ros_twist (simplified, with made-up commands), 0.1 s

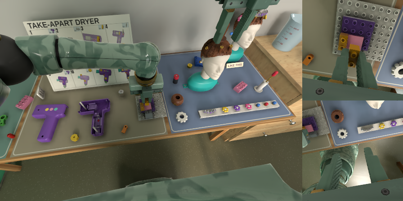R 438 -243 351, 0 0 -100, 2 -100 0, 39. L 452 -37 93, 0 1 -100, -3 -100 -1, 15. Base. Head -9 57. Camera 157 -11 546, 53 -8 -84, -15 -99 0

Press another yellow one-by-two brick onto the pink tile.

right_twist: {linear: {x: 0.000, y: 0.000, z: 0.000}, angular: {x: 0.00, y: 0.00, z: 0.00}}
right_gripper: {position: 0.039}
left_twist: {linear: {x: 0.006, y: -0.063, z: -0.045}, angular: {x: 0.01, y: 0.03, z: 0.07}}
left_gripper: {position: 0.000}
cmd_vel: {linear: {x: 0.000, y: 0.000}, angular: {z: 0.00}}
head: {pan: 0.00, tilt: 0.00}
